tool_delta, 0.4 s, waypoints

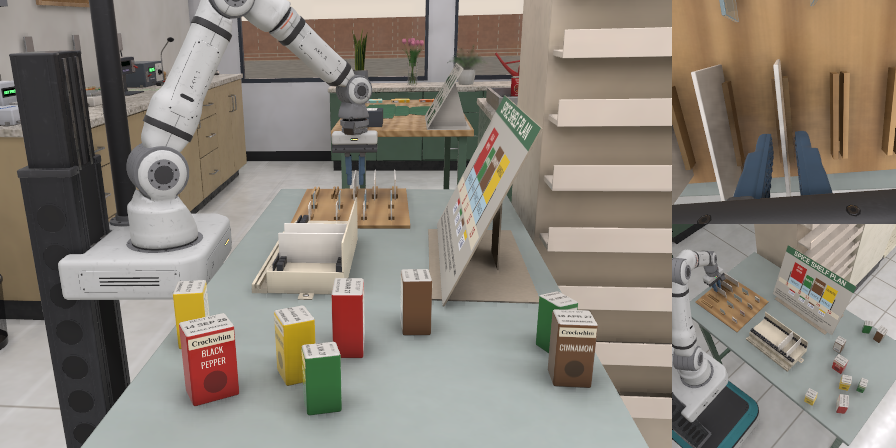R 40 374 1568, 0 100 -1, -100 0 7, 18. Base. Camera 418, -1 30 95, 100 2 0

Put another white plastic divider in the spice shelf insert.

R500500500500500500482
